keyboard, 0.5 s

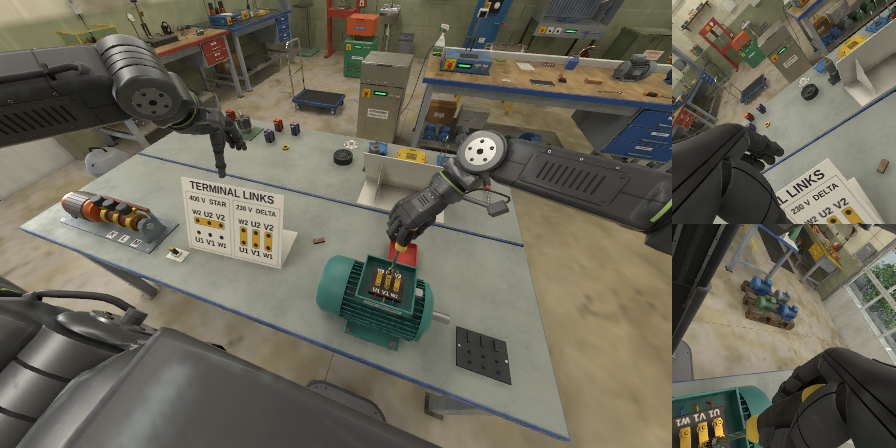R 152 386 285, -1 100 7, -94 2 -35, 22, tips 13 22 104, 17 54 105, 3 59 105, -11 50 102, -23 53 91. L -220 276 412, 0 100 0, -12 0 -99, 81, tips 13 10 103, 18 -89 104, 3 -90 105, -11 -90 102, -24 -88 86. Base. Camera 802, 0 77 64, 100 0 0

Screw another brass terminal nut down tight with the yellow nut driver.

R> d1 f9 w1 x15 L> d1 s1
